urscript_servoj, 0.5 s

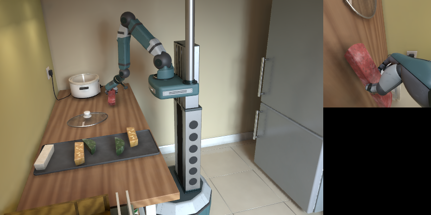R joints 42 38 137 -44 -55, 388 -323 75, -6 -62 -78, 100 -2 -5, 29, tips 19 16 124, 14 75 125, 6 45 63. Torso joints 726. Base. Camera 437 1579 711, -20 -90 -38, -97 24 -4
servoj([0.7366, 0.6570, 2.3994, -0.7662, -0.9644])
rq_move(178)
set_thumb([0.019, 0.016, 0.124])
set_index([0.014, 0.075, 0.125])
set_middle([0.006, 0.045, 0.063])
set_torso([0.726])
set_base([0.000, 0.000, 0.0000])

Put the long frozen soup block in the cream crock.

servoj([0.7316, 0.3012, 2.3483, -0.3462, -0.9604])
rq_move(218)
set_thumb([0.016, 0.050, 0.114])
set_index([0.019, 0.042, 0.115])
